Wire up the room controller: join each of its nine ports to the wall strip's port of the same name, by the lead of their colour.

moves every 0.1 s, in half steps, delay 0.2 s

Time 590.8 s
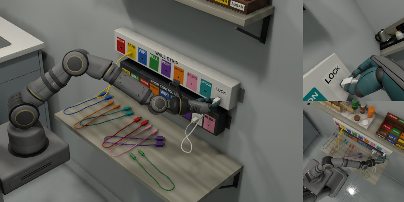C534 R565716576571514569570500428004t512528604i513550606m505537553e443681579

R511498520m500501500
R512498524
R512500528t506534481
hold
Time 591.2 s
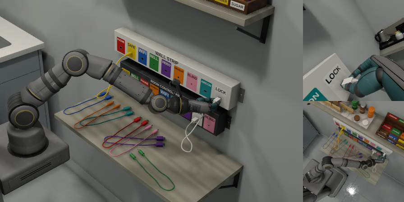C534 R566715576571514569569500428003t512529604i513550606m505538553e443682580

hold
R511500520
hold
hold
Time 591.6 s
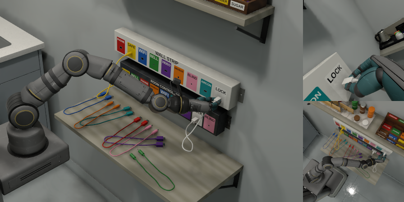C534 R566715577572515568569500428003t512529604i513551606m505538553e444682580

hold
R502500508500498500500t506533482m500499500
R495500497500500500500t504522490i505475488m500499503
R495500495t501503498i501495497m500497505
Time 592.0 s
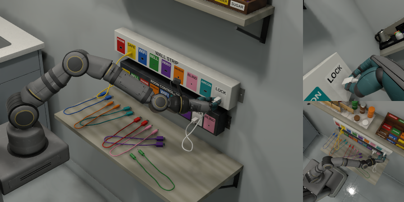C534 R566715577572515568569500428003t512529604i513551606m505538553e444682580

Rt501492500i500507499m500500506
Rt501491500i500508499m500500505
Rt501490501i500508500m500500505
Rt500495501i500504500m500500504
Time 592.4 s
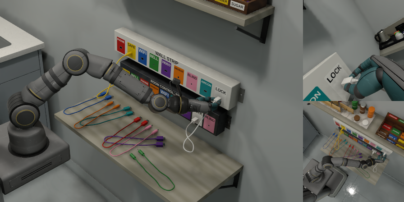C534 R566715577572515568569500428007t513526604i513554605m505536557e443681580

R502500500t500499500i500501500m500501507
R495492497t500501500i500499500
R488482492
R471472488m499501503
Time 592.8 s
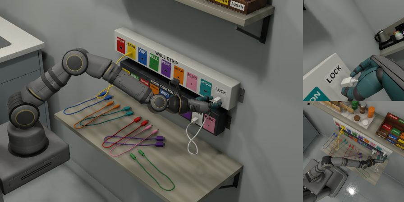C534 R565715576572515568569500428016t513519604i513560605m506536562e443681580

R453468482m499500501
R431466476m500500499
R420470471
R413474468m500500498
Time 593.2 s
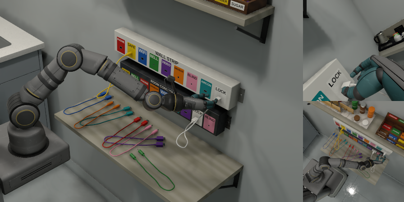C534 R559710574572514568569500427016t513520604i513559605m505537566e439677579

R414480464m500500498
R418486465
R427492467
R444494471
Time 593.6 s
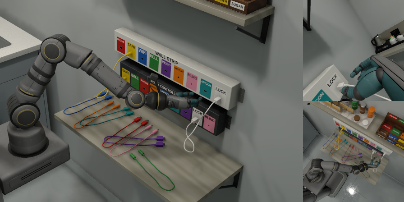C534 R544706568572514568569500427016t513520604i513559605m505537564e427667576

R461498480
R479498488
hold
hold
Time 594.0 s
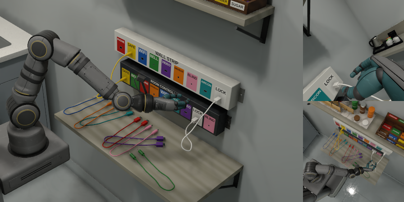C534 R534705563572514568569500427016t513520604i513559605m505537563e419663572

hold
hold
hold
hold
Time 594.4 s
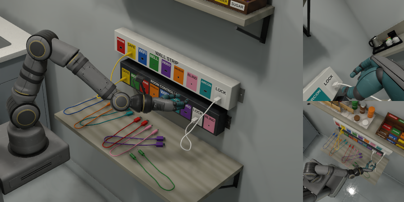C534 R534705562572514568569500428016t513520604i513559605m505537563e418662571

R502502500
hold
hold
hold
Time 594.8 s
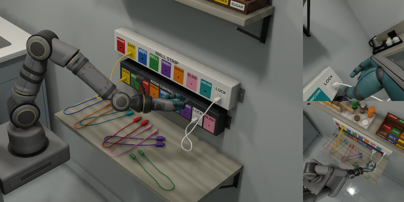C534 R534705562572515568569500428016t513520604i513559605m505537563e418662571

B499500500
B490500500
B475500500
B463500500
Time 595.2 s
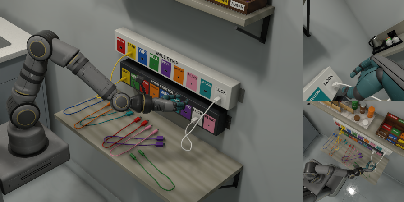C534 R534706562572515568569500428016t513520604i513559605m505537563e418662571

B460500500
B469500500
B485500500
hold
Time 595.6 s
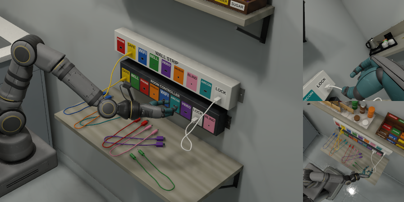C534 R522705551572514568569500428016t513520604i513559605m505537563e408662562

hold
hold
hold
hold
